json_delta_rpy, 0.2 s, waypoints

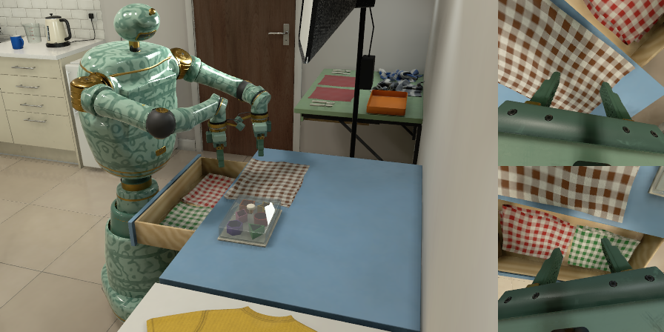R 401 45 892, 3 0 -100, 62 -79 2, 65. L 476 215 885, 1 0 -100, -57 82 -1, 67. Base. Camera 1334 -1307 1638, -46 78 -43, 86 50 -2

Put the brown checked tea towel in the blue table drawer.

{"right": {"position": {"x": 0.8, "y": 2.1, "z": -0.5}, "rotation": {"roll": 0.0, "pitch": 0.0, "yaw": -0.5}}, "left": {"position": {"x": 3.5, "y": -0.3, "z": -0.5}, "rotation": {"roll": 0.0, "pitch": 0.0, "yaw": -0.5}}}
